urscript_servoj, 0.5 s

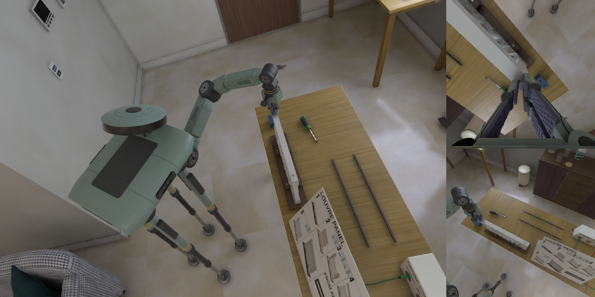R joints -4 110 70 83 70 111 100, 610 -342 1066, 0 0 -100, 13 99 0, 7. Torso joints 616. Base. Camera -238 -848 2170, 40 47 -79, 47 -84 -26
servoj([-0.0643, 1.9264, 1.2199, 1.4562, 1.2302, 1.9371, 1.7531])
rq_move(239)
set_torso([0.616])
set_base([0.000, 0.000, 0.0000])

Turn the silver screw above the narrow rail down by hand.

servoj([-0.0541, 1.9347, 1.2283, 1.4536, 1.2254, 1.9305, 2.6342])
rq_move(255)
set_base([0.000, 0.000, -0.0001])
